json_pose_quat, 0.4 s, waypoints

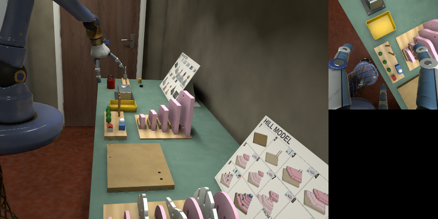R 397 331 253, 27 19 -94, 58 -82 0, 142, tips 0 -82 147, 71 41 147, -71 41 147. Base. Camera 412 -1070 617, 19 91 -36, 98 -17 9
{"arm": {"position": [0.397, 0.331, 0.253], "rotation": [0.052, -0.939, -0.299, -0.161], "gripper": 0.142, "thumb": [0.000, -0.082, 0.147], "index": [0.071, 0.041, 0.147], "middle": [-0.071, 0.041, 0.147]}, "base": [0.000, 0.000, 0.000]}

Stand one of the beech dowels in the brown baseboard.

{"arm": {"position": [0.436, 0.335, 0.256], "rotation": [0.124, -0.976, -0.064, -0.166]}}
